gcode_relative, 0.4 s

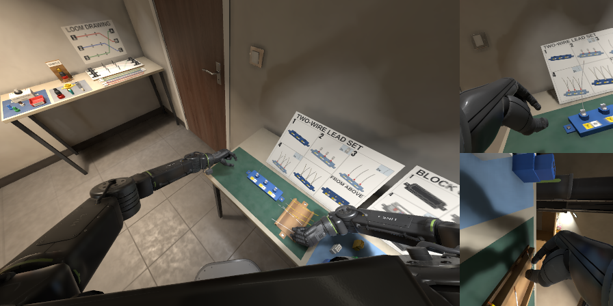R 242 -278 19, 45 57 -69, -76 65 4, 5, tips 12 27 105, 13 52 105, 6 37 63, -8 34 55, -18 33 50. L 561 -76 94, -7 -68 -73, -65 58 -48, 8, tips 13 -24 105, 13 -54 105, 5 -37 62, -8 -34 55, -18 -33 50. Base. Camera 129 -10 695, 63 -7 -77, -11 -99 0

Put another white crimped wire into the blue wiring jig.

T1 G91 G1 X-2.7 Y1.5 Z0.1 A0.0 B0.0 C0.0 S4.7
T2 G91 G1 X0.0 Y0.0 Z0.0 A0.0 B0.0 C0.0 S8.6
